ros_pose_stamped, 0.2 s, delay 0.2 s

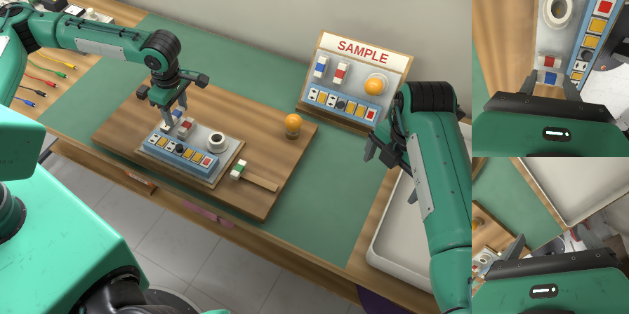R 603 -360 218, 0 1 -100, -28 -96 0, 110. L 515 171 113, 1 0 -100, -98 -18 -1, 53. Camera 68 -448 942, 43 40 -81, 64 -77 -4
right_pose: {position: {x: 0.6031, y: -0.3603, z: 0.2180}, orientation: {x: -0.990, y: 0.140, z: 0.001, w: 0.002}}
right_gripper: {position: 0.1100}
left_pose: {position: {x: 0.5148, y: 0.1712, z: 0.1135}, orientation: {x: -0.769, y: 0.639, z: -0.003, w: 0.004}}
left_gripper: {position: 0.0530}

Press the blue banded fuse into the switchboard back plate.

right_pose: {position: {x: 0.6035, y: -0.3604, z: 0.2189}, orientation: {x: -0.990, y: 0.140, z: 0.001, w: 0.003}}
left_pose: {position: {x: 0.5134, y: 0.2074, z: 0.0903}, orientation: {x: -0.769, y: 0.639, z: -0.001, w: 0.005}}
left_gripper: {position: 0.0432}
